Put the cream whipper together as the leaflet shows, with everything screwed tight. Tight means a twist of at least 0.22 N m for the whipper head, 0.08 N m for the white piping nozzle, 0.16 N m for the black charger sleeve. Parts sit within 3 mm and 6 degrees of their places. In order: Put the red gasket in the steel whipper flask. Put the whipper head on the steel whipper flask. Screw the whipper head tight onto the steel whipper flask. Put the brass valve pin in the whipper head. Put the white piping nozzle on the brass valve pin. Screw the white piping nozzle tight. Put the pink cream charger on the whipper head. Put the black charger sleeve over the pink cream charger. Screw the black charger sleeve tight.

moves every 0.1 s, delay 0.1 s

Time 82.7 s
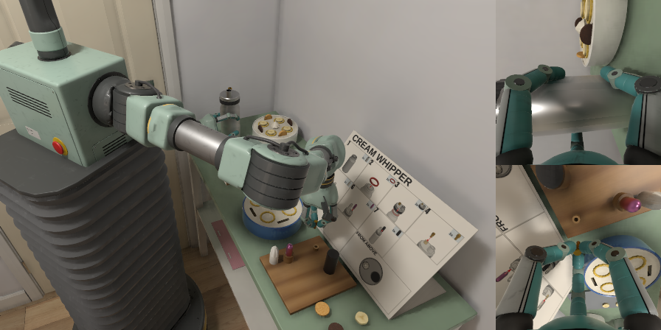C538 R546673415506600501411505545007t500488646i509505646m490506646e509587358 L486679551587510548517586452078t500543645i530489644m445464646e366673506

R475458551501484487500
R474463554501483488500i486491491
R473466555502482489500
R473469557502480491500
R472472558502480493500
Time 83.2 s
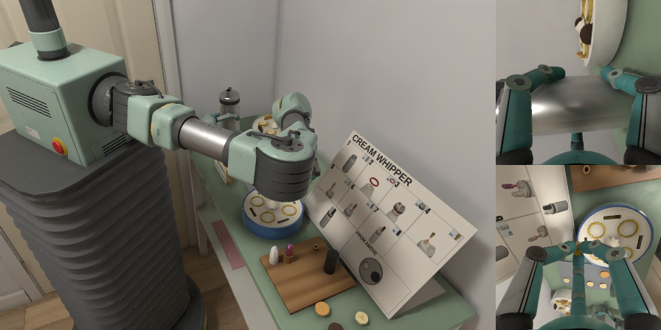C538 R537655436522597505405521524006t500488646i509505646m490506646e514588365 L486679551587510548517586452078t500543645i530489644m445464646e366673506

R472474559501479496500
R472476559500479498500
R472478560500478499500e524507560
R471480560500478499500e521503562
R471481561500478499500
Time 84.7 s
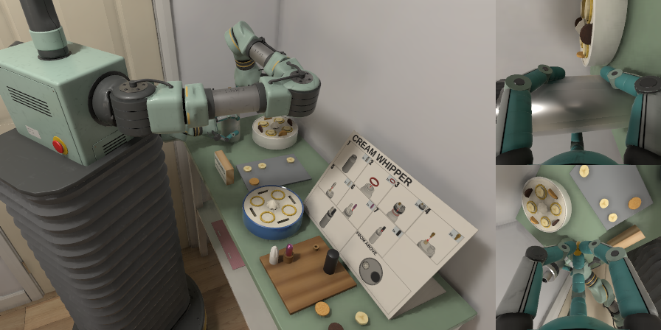C538 R503634514515596524426527438006t500488646i509505646m490506646e527589439 L486679551587510548517586452078t500543645i530488644m445464646e366673506

R471494564489483505500
R471495564488484505500
R471497564487485505500
R472499562488486504500
R473502559491488504500
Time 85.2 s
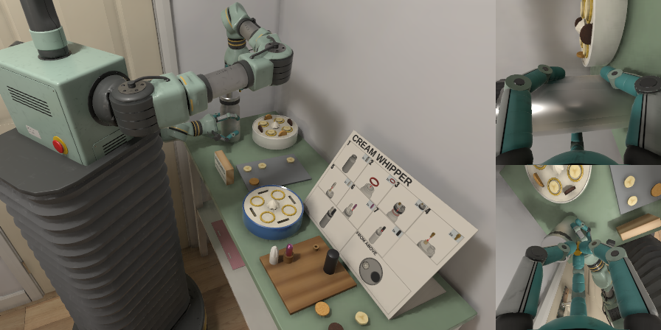C538 R492633541504599509443510419006t500488646i509505646m490506646e513583470 L486679551587510548517586452078t500543645i530488644m445464646e366673506

R477503549494491502500
R483505536497494501500
R490504521499496500500t500511494i486492491m514491491
R495502509
hold
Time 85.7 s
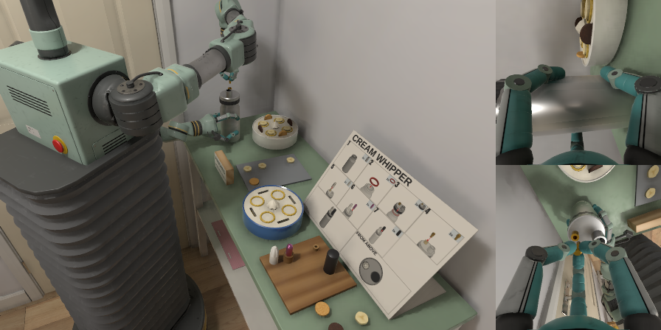C538 R483635560499600499454499411006t500488646i509505646m490506646e492580490 L486679551587510548517586452078t500543645i530489644m446464646e366673506

hold
hold
hold
hold
R500499497
hold
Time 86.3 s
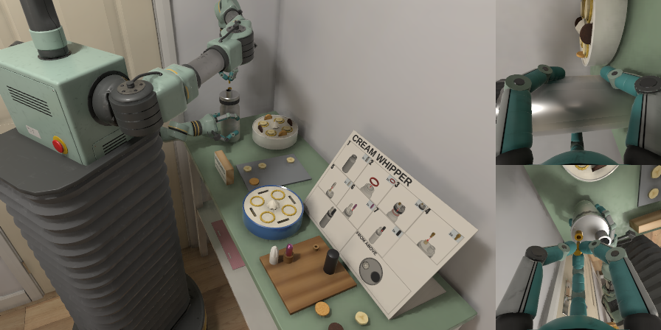C538 R482635561499600500455500411006t500488645i509505646m490506646e491581491 L486679551587510548517586452078t500543645i530488644m445464646e366673506

hold
hold
hold
R499500498502500500500
R499502498504500500500
R499503497505500500500
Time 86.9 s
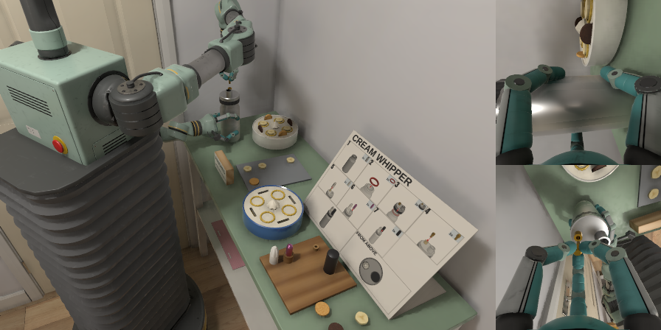C538 R483635561500600501455500411006t500488645i509505646m490506646e492581491 L486679551587510548517586452078t500543645i530489644m445464646e366673506

R499504498
R499503498
R499504499
R499504499
R499504499m515493491
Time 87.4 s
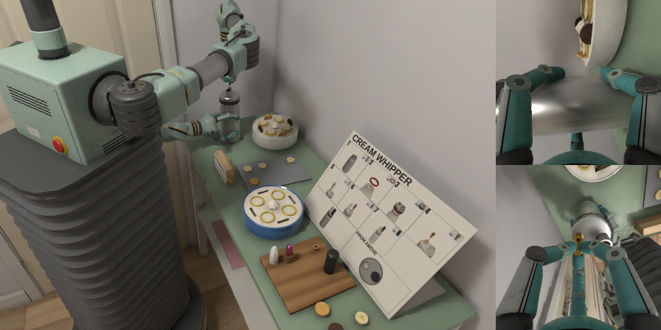C538 R483637561499600504455504411006t500488645i509505646m490506646e495583489 L486679551587510548517586452078t500543645i530489644m445464646e366673506

R499504498
R499503498
R499503498
R499502499
hold
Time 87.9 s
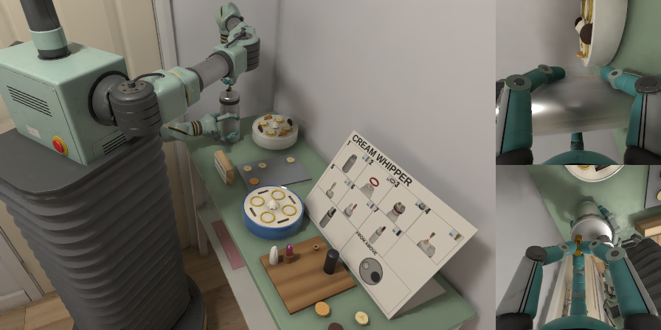C538 R483640561499600504455504411006t500488645i509505646m490506646e495584488 L486679551587510548517586452078t500543645i530488644m445464646e366673506

R500500499
R500499499
R499499500
hold
R497498499
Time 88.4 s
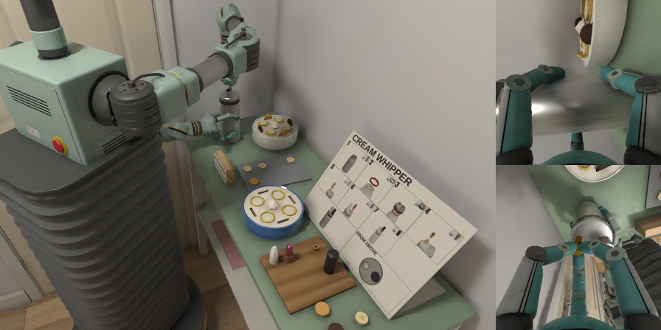C538 R483640561499600504455504411006t500488645i509505646m490506646e495585489 L486679551587510548517586452078t500543645i530488644m445464646e366673506

hold
R498498497
hold
R499499497
R500499497
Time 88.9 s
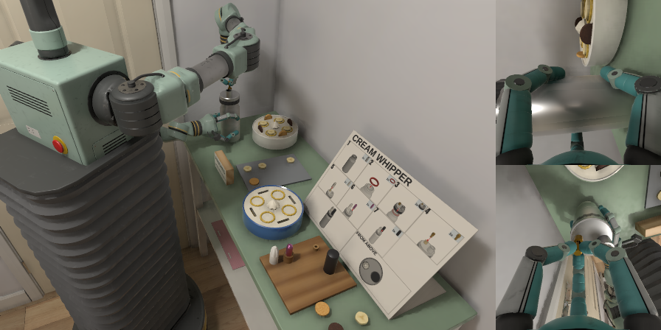C538 R483640561499600504455504411006t500488645i509505646m490506646e495585489 L486679551587510548517586452078t500543645i530488644m445464646e366673506

R501499498
hold
R500499500
hold
R499500500
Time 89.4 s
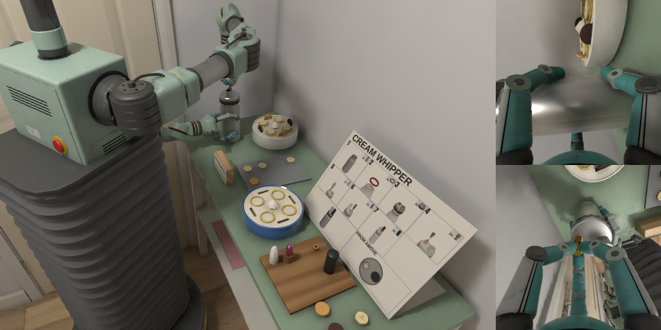C538 R483640561499600504455504411006t500488645i509505646m490506646e496585488 L486679551587510548517586452078t500543645i530489644m445464646e366673506

R498502499
R498503499498500500500
R498504499
R498504500497500500500
R499504500
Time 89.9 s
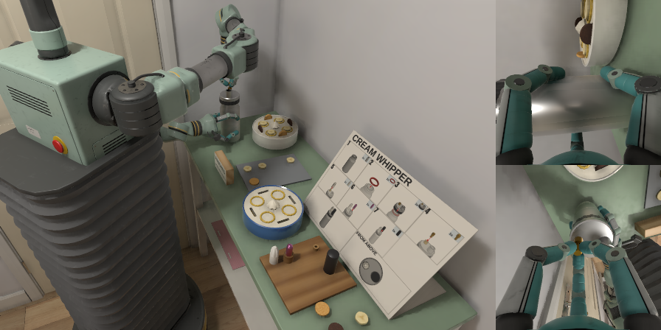C538 R483641561499600503455502411006t500488645i509505646m490506646e494585489 L486679551587510548517586452078t500543645i530489644m445464646e366673506

R499505499498500499500
R499503499
R499502499499500500500
R499500499
hold
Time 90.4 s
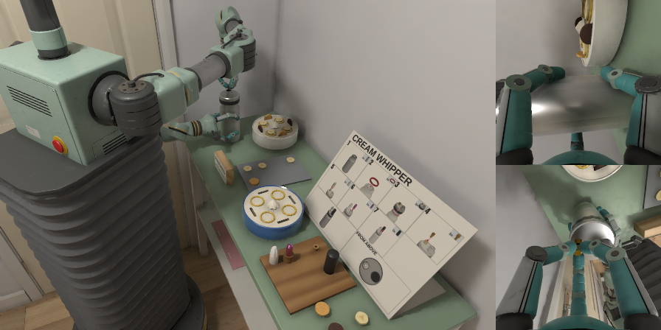C538 R483643561500600500455500411006t500488645i509505646m490506646e492586491 L486679551587510548517586452078t500543645i530489644m445464646e366673506

hold
R499498498t500508496i490494494m511493493
Rt500503499i496498498m504498498
Rt500499500i501500500m499500500
R499498499t500498500i502501500m498501500
Rt500497500i503501500m498502500
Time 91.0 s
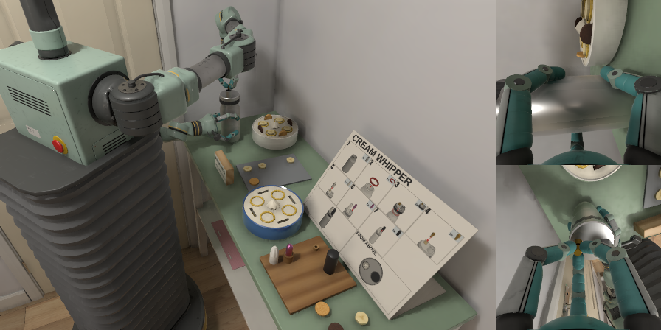C538 R483643561499600500455500411008t500488646i510506646m489507646e492586491 L486679551587510548517586452078t500543645i530489644m445464646e366673506

Rt500497500i502501500m498502500
hold
Ri503502500m498501500
R499495498t500499500i503502500
R499488498m498500500
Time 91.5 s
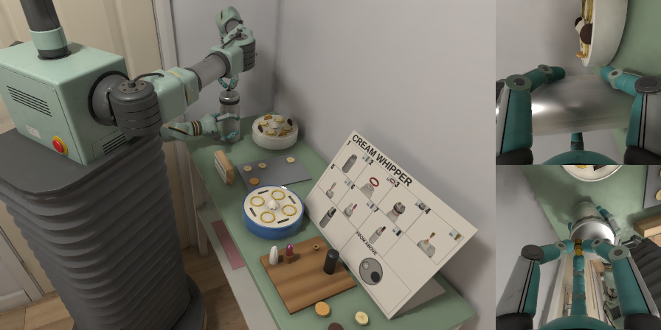C538 R483643561499600500455500411015t500484646i513507646m486509646e492586491 L486679551587510548517586452078t500543645i530488644m445464646e366673506

R501479493t500499500 Lt499487498i472497491m546529492
R506470483501500499500t500499501
R514470468503500499500
R524476453506500498500
R531485443509500497500t500492500i507504500m493504501
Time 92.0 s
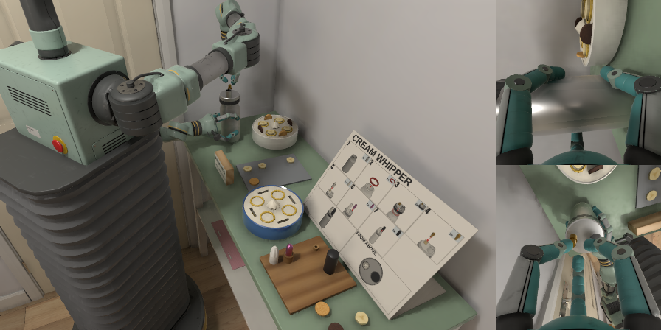C538 R484635557500600501455501411019t500482647i515508647m485509646e497581487 L486679551587510548517586452078t500543646i530488644m445464646e366673506

R535491438511499495500e556509433
R536495437512499494500e550510429
R535498438512499493500i503502500m497502500e543513427
R535500439511500493500t500499500
R534502438508500493500
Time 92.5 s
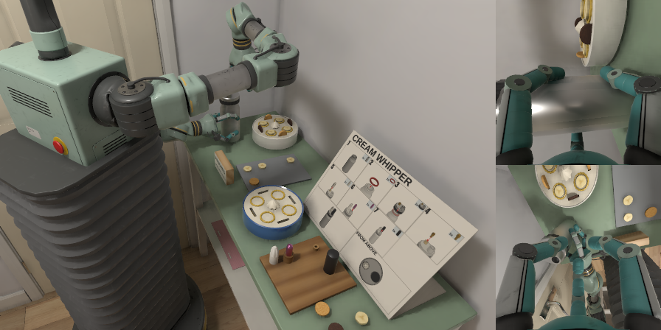C538 R499631533507598517456519412034t500475647i522512647m478513647e520582458 L486679551587510548516586452078t500542646i530488644m445464646e366673506

R533503438505500493500
R531504437502499494500
R529505437499499496500
R527506436496500497500
R524507435495500497500
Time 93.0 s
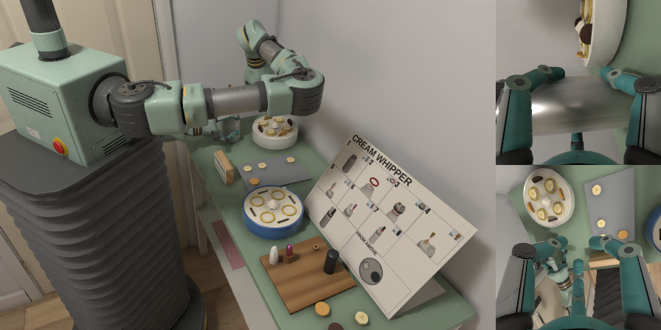C538 R514633507516595525459530414036t500474647i522513646m477513647e529585428 L486679551587510548516586452078t500542646i530488644m445464646e366674507

R521508434494500497500 Lt499488497m547529491
R517510434495500497500 Lt499488497
R514511433495500497500 Lt499488497
R510512432495500496500 Lt499488497
R507513431494500496500 Lt499488497
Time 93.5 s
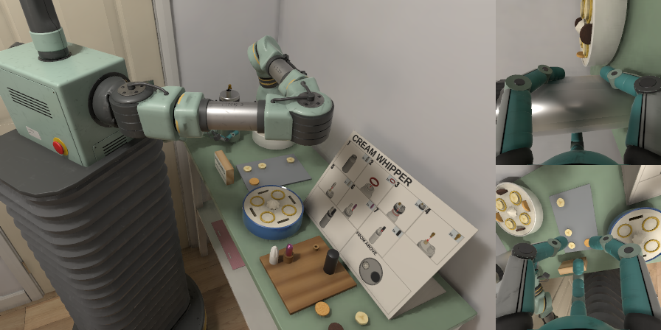C538 R523637480520596519460526412036t500474647i522513646m477513647e529587401 L486679551587510548516586452078t500542645i530488644m445464646e366674507

R504514432493500497500 Lt499488497
R501515432493500498500 Lt499488497
R498517432493500499500 Lt499488497
R496519433492500502500 Lt499488497
R494520433492500505500 Lt499488497
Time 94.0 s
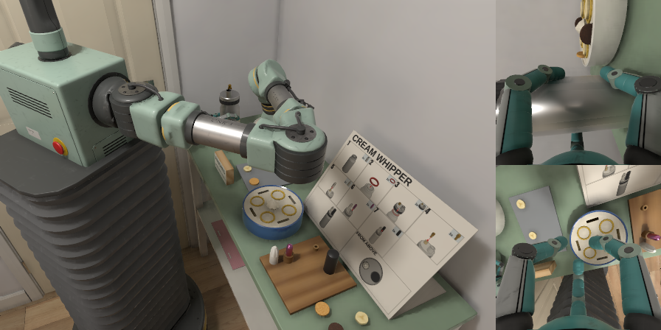C538 R526644451524596511461520410036t500474647i522513646m477513647e520590375 L486679551587510548517586452078t500542645i530488644m445464646e366674507

R493522434492500508500 Lt499488497
R492524435494500509500e461502451 Lt499488497i472498490e502499499
R491527436495500511500e458502453 Lt499488497
R490530438497500511500e458501459 Lt499488497
R490534440498500511500e458500463 Lt499488497
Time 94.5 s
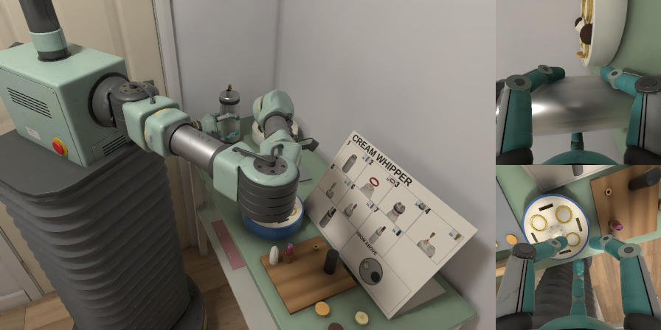C538 R523654423514599501460506408036t500474647i522513646m477513647e505591353 L486679551587510548517586452078t500542645i530488644m445464646e366673506

R490537445499499510500e461501468 Lt499488498
R490540451500499508500 Lt499488498
R492537462 Lt499488498
R494531474501500502500 Lt499488497
R496520485 Lt499488497
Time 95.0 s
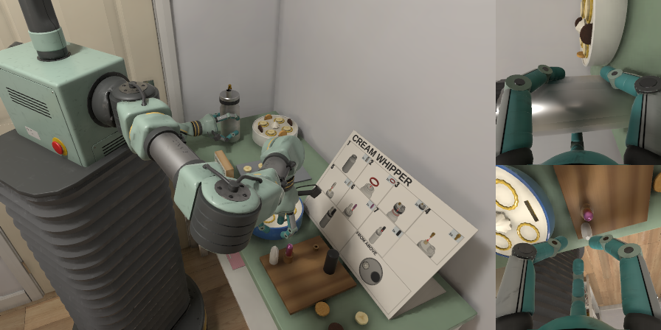C538 R519670401500600500461500408036t500474647i522513646m477513647e489591340 L486679551587510548517586452078t500543645i530488644m445464646e366673506

Lt499488497
R499502497500500500500 Lt499488497
R499499499 Lt499488498
Lt499488498
Lt499488498
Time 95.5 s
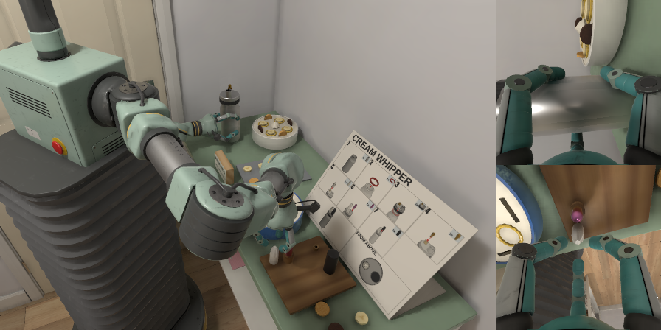C538 R518675397500600500461500408036t500474647i522513646m477513647e487592339 L486679551587510548517586452078t500543645i530488644m445464646e366673506

Lt499488497
Lt499488497
R498498501 Lt499488497
Lt499488498
Lt499488498
Lt499488498
Lt499488497
Lt499488497
Lt499488497
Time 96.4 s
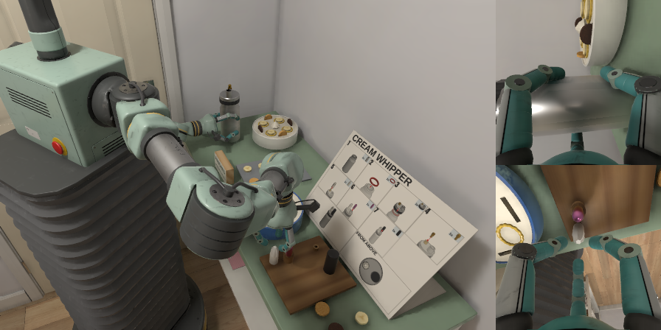C538 R518675397500600500461500408036t500474647i522513646m477513647e487592339 L486679551587510548516586452078t500542645i530488644m445464646e366673506

R499500500 Lt499488498
R499506500 Lt499488498
R499514500e504508503 Lt499488498m547528491
R499523500e507510505 Lt499488497
R499529500t500504500i497498500m504498500e509512507 Lt499488497
R499527499t500512500i490494500m511494500e509510507 Lt499488497
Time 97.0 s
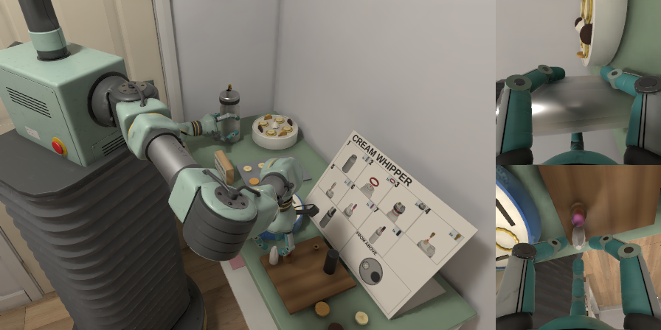C538 R518681397500600500461500408036t500474647i522513646m477513647e488594340 L486679551587510548516586452078t500542645i530488644m445464646e366673506

R499520499t500505499i494497498m506496498e507508506 Lt499488498
Rt500502500i498499500m502498500e503506503 Lt499488498
Rt500502500i499500500m501499500 Lt499488498
R498500500t500509497i491495496m510495496 Lt499488497
Rt500515493i483490491m518490490 Lt499488497
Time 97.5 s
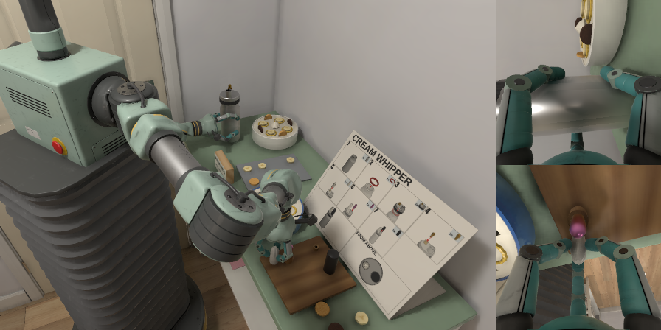C538 R518688397500600500461500408021t500482647i516510646m484509647e490597341 L486679551587510548517586452078t500542645i530488644m445464646e366673506

Rt500517491i479487487m522487486 Lt499488497
Rm521488487 Lt499488498
R499495500i480488488 Lt499488498
R499488500 Lt499488498
R499480499 Lt499488497
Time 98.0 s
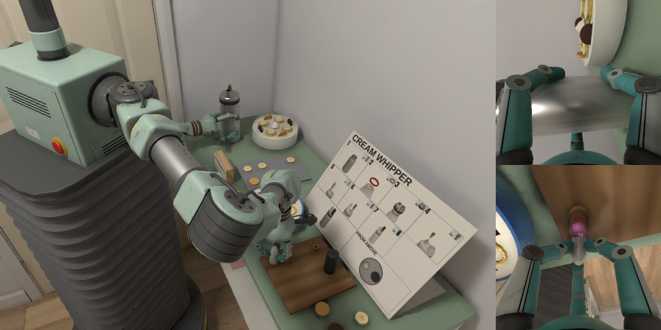C538 R518687397500600500461500408017t500484646i514508646m486508646e490597341 L486679551587510548517586452078t500542645i530488644m445464646e366673506

R499473499 Lt499488497
R500466502500499500500 Lt499488497
R501458508500497499500e500488500 Lt499488498
R504451518499495497500e507488503 Lt499488498
R506446529499492495500e517491511 Lt499488498
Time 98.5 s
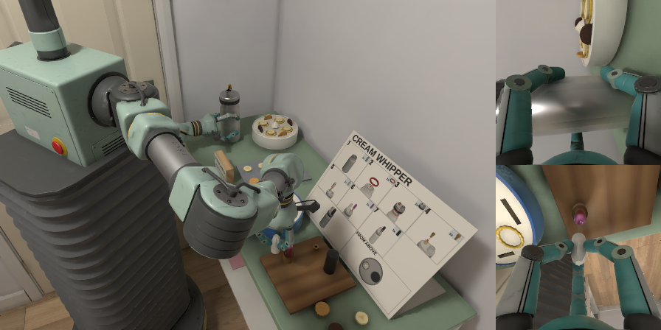C538 R519675399500600500462500407017t500484646i514508646m486508646e488592340 L486679551587510548517586452078t500542645i530488644m445464646e366673506

R508446539499490493500 Lt499488497
R509448547499489491500 Lt499488497
R509453553499488490500 Lt499488497
R508457558500487489500 Lt499488497
R507461561501486488500 Lt499488498
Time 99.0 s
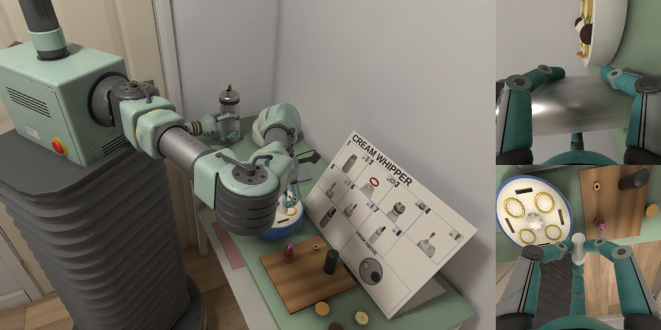C538 R523653416512599500477502403017t500484646i514508645m486508646e498589347 L486679551587510548517586452078t500542645i530488644m445464646e366673506

R506464563503485489500 Lt499488498
R504468564504484491500 Lt499488498
R503471566504483493500 Lt499488497
R501473567503482496500 Lt499488497
R499475568503482498500 Lt499488497
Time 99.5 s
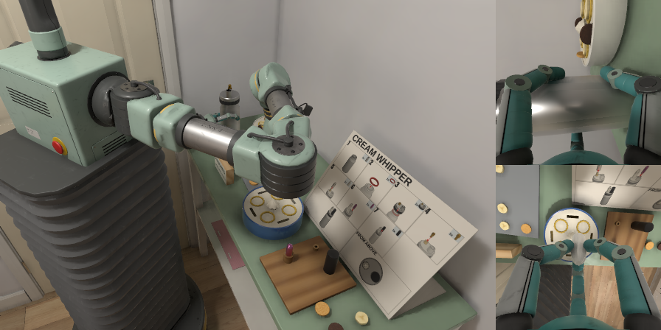C538 R527640443525597508500508400017t500484646i514508645m486508646e516588367 L486679551587510548517586452078t500542645i530488644m445464646e366673506

R496477568502481500500 Lt499488498
R493478568502481500500e524496565 Lt499488498e502500500
R490480569501480500500 Lt499488498
R486481569501480500500 Lt499488497
R483484568501480500500 Lt499488497
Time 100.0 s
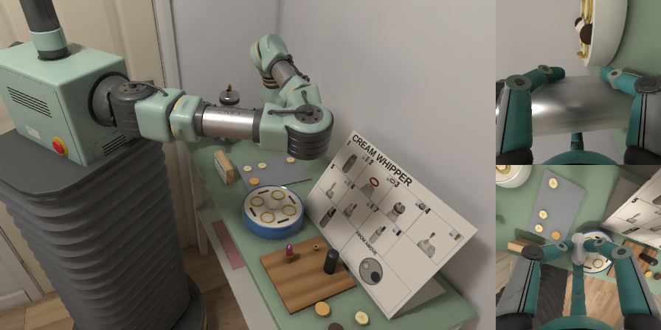C538 R525631473521596516527510404017t500484646i514508645m486508646e527588393 L486679551587510548517586452078t500542645i530488644m445464646e366673506

R479485567501480499500 Lt499488497
R476487566502480498500 Lt499488498
R473488566502481498500 Lt499488498
R470490565501481498500 Lt499488498
R467492564499482499500 Lt499488497
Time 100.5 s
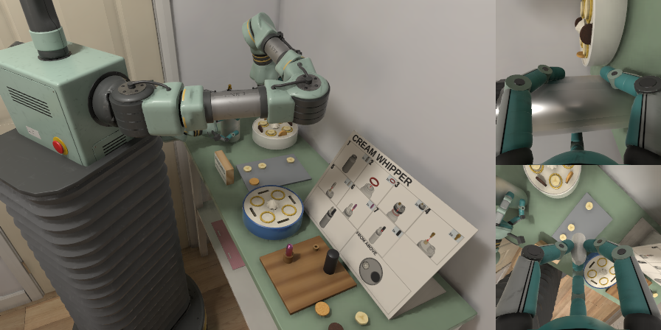C538 R516626501517596523553511416017t500484646i514508645m486508646e530585421 L486679551587510548517586452078t500542645i530488644m445464646e366673506

R465493564497482501500 Lt499488497
R463495563494483502500 Lt499488497
R462496563491484504500 Lt499488498
R461498562489485504500 Lt499488498
R461500563488486505500 Lt499488498
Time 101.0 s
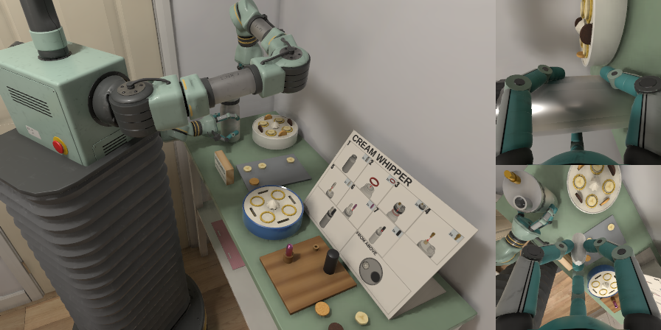C538 R502624528509598518572506431017t500484646i514508645m486508646e523581450 L486679551587510548517586452078t500542645i530488644m445464646e366673506

R461503562488487504500 Lt499488497
R463506561489488504500 Lt499488497
R465510558491490503500 Lt499488497
R472512548493492502500 Lt499488498
R480512535496494501500 Lt499488498
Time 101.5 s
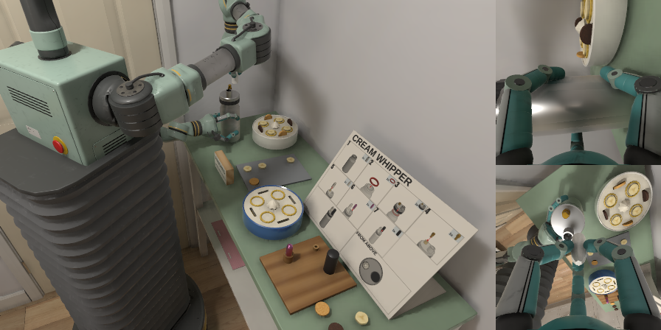C538 R486627554500600502583501445017t500484646i514508645m486508646e502576481 L486679551587510548517586452078t500542645i530488644m445464646e366673506

R489509520 Lt499488498
R495505509 Lt499488497
Lt499488497
Lt499488497
Lt499488498
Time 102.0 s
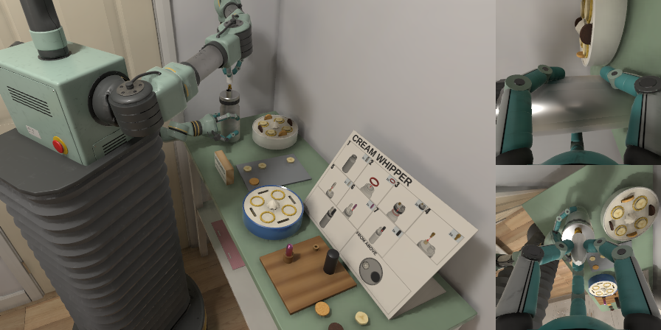C538 R483631561500600499585500448017t500484646i514508645m486508646e490577491 L486679551587510548517586452078t500542645i530488644m445464646e366673506

Lt499488498
Lt499488498
Lt499488497
Lt499488497
R499499497 Lt499488497
Lt499488498
Lt499488498
Lt499488498
Lt499488497
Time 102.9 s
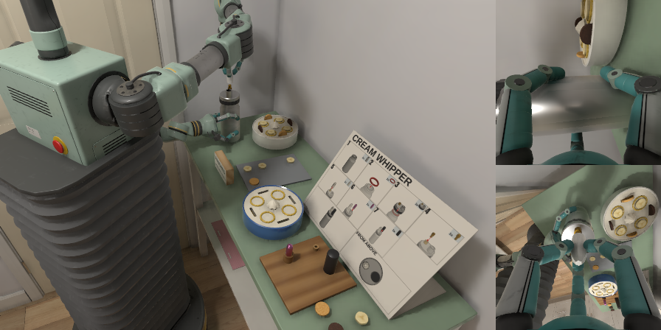C538 R483631561500600500585500448017t500484646i514508645m486508646e490577491 L486679551587510548517586452078t500542645i530488644m445464646e366673506

Lt499488497
Lt499488497
R498500499 Lt499488498
R498502499500500501500 Lt499488498
R498504499 Lt499488498
R498505499 Lt499488497
R499505499 Lt499488497
R499505499 Lt499488497
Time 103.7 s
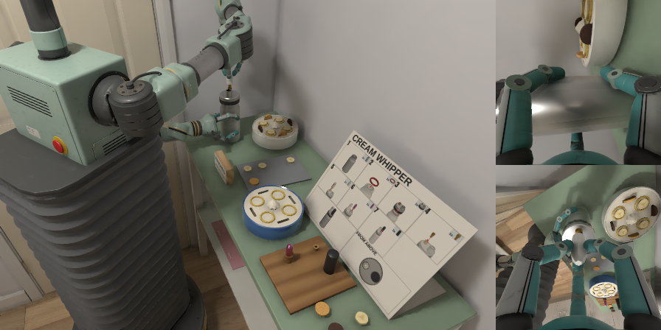C538 R482632561499600499585501448017t500484646i514508645m486508646e490578491 L486679551587510548517586452078t500542645i530488644m445464646e366673506

R499505498 Lt499488498
R499505498 Lt499488498
R498505498 Lt499488498
R498505499500498500500 Lt499488497
R499504499500492500500 Lt499488497
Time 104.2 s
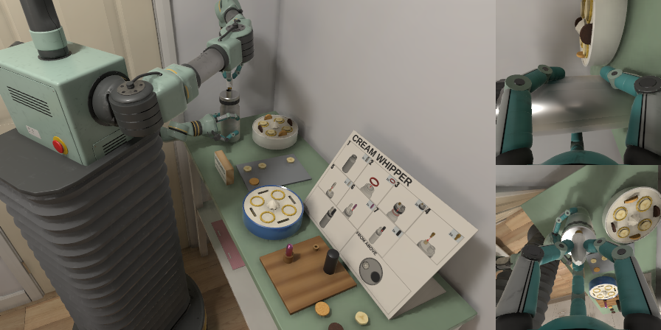C538 R482635561499600499585501448017t500484646i514508645m486508646e491580491 L486679551587510548517586452078t500542645i530488644m445464646e366673506

R499503499500483500500 Lt499488497
R499502498500470500500 Lt499488498
R499502498500459499500 Lt499488498
R499502498500452499500e496501503 Lt499488498
R499501499500451500500 Lt499488497
